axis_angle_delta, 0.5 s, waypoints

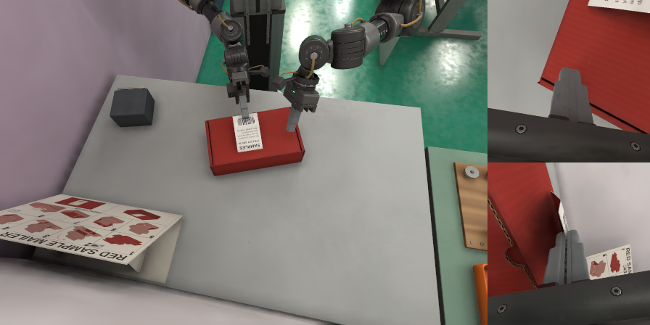R 411 -68 117, 99 9 -12, 12 1 99, 0. L 470 63 131, 51 -24 -83, -85 -26 -45, 0. Base. Camera 863 -53 798, -40 -4 -92, 4 100 -6

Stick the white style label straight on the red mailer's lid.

right position: 0.0 0.0 -1.5; rotation: -0.24 0.97 0.00 2.1
left position: 0.0 -0.1 0.0; gripper: 0.0
base: 0.0 0.0 0.0
